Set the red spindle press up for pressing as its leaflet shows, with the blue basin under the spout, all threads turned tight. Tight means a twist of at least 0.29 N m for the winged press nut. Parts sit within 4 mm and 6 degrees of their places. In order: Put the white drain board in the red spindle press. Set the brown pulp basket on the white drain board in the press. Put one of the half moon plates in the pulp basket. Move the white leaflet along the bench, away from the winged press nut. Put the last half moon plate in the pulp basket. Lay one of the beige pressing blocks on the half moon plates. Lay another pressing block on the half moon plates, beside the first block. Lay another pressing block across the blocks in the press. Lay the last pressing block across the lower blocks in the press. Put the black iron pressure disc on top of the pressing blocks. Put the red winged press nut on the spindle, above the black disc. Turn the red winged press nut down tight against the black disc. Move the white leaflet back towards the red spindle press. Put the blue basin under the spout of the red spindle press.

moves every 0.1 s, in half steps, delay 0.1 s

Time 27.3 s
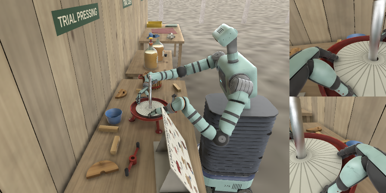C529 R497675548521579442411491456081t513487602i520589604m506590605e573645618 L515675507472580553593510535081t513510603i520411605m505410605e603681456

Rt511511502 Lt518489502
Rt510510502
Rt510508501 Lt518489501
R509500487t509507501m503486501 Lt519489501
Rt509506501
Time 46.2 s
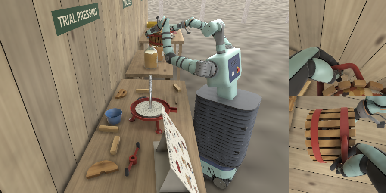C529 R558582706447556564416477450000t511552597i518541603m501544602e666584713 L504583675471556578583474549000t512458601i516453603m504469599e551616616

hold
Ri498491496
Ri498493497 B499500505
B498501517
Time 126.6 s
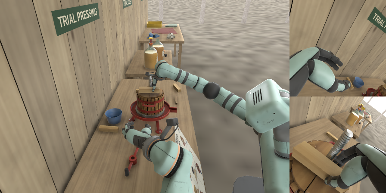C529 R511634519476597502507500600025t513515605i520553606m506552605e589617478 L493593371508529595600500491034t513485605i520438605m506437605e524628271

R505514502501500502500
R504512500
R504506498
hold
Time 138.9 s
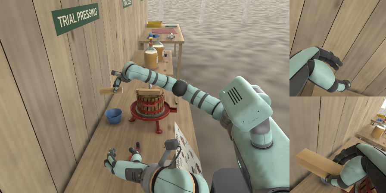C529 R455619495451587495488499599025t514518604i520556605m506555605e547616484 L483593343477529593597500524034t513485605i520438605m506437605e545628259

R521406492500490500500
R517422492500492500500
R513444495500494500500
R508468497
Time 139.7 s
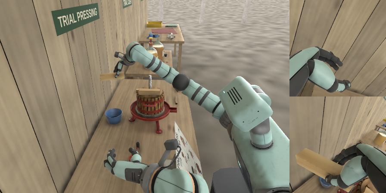C529 R459599493451587491480499598025t514518604i520556605m506555605e546604479 L483593343477529593597500524034t513485605i520438605m506437605e545628259

hold
B500500499
B498500490
B495500474
B492501458
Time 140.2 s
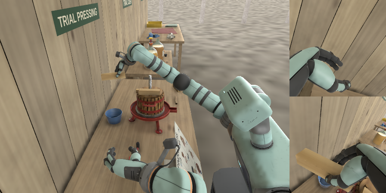C529 R461599497451587492482499598025t514518604i520556605m506555605e548604480 L482593346479529594598500522034t513485605i520438605m506437605e544628260

B490501446
B488501438
B488501437
B489501442
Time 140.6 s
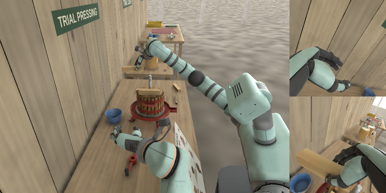C529 R490598523450587500499499600025t514518604i520556605m506555605e570604490 L485593371496529596600500505034t513485605i520438605m506437605e531628273

B491501453
B494500468
B497500486
hold
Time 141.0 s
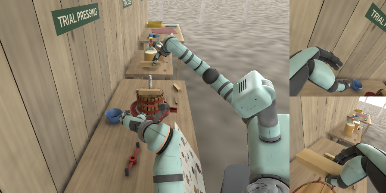C529 R513598539450587506511499599025t514518604i520556605m506555605e591604497 L489592388507529595600500492034t513485605i520438605m506437605e521628288

hold
hold
hold
hold
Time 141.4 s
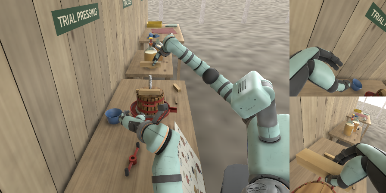C529 R512599538451587506511499599025t514518604i520556605m506555605e592604497 L489593388507529595600500492034t513485605i520438605m506437605e521628288

hold
hold
R504514498
R504534500501498502500
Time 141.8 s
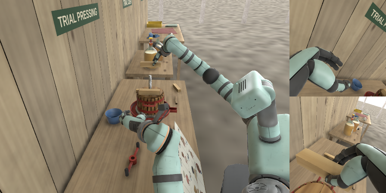C529 R513599538451587506511499599025t514518604i520556605m506555605e592604497 L489593388507529595600500492034t513485605i520438605m506437605e521628288

R503560503499496503500
R503582503499496503500
R503594503499496503500
R503594501499496503500
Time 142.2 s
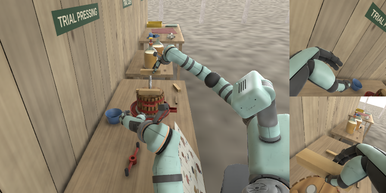C529 R513614539449586505509499600025t514518604i520556605m506555605e597613503 L489593388507529595600500492034t513485605i520438605m506437605e521628288

R502582495499496503500
R501564488
R501540487
R501520488
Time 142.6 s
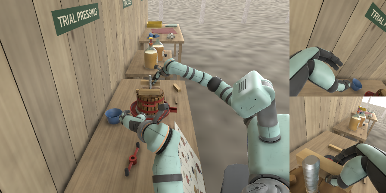C529 R512632538448585504507500600025t514518604i520556605m506555605e604622508 L489593388507529595600500492034t513485605i520438605m506437605e521628288

R503506492t501520495i499491498
hold
hold
hold
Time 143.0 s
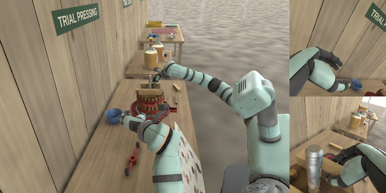C529 R512634536448585504507500600025t514518605i521556605m506555605e604624508 L489593388507529595600500492034t513485605i520438605m506437605e521628288

R501500497
R502506495501498502500
R502510495502498504500
R505512496
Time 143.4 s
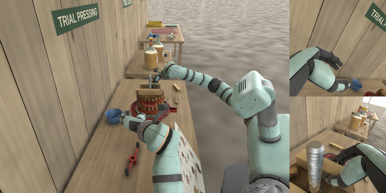C529 R512635536447585504506499600025t514518605i521556605m506555605e605624509 L489593388507529595600500492034t513485605i520438605m506437605e521628288

R503510497
R501504497
R504500498
R504498498
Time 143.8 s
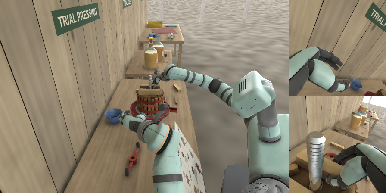C529 R512638536447584504506499600025t514518605i521556605m506555605e606626509 L489593388507529595600500492034t513485605i520438605m506437605e521628288

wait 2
Rt500511498i499495499m499495499
R502494499t500501500i500500501m500499500 L502494499
Rt500499500i500501500m500501500
R502494499t500499500i500502500m500502500 L504494498
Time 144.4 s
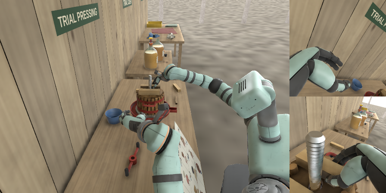C529 R512638536447584504506499600026t514517605i521556606m506556606e606626509 L489592388507529595600500492034t513485605i520438605m506437605e521628288

R504492498t500498499i500502499m500502499 L504494498
Rt500498500i500503500m500503500 L503494497
R505490498t500493500i500509500m500509500 L505498482
R508484499t500489500i500514500m500514500 L507504462
